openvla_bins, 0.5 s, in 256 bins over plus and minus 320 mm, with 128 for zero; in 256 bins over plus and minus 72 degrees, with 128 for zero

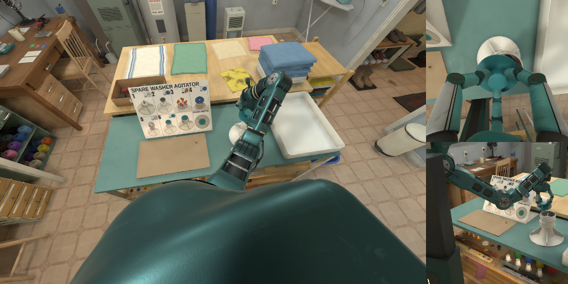R 173 -145 714, 8 33 94, 92 35 -20, 31, tips 0 -22 151, 21 12 152, -21 12 152. Camera 767, 0 -50 -86

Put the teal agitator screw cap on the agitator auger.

139 128 132 111 123 133 27 128 128 128 128 128 128 128 128 128
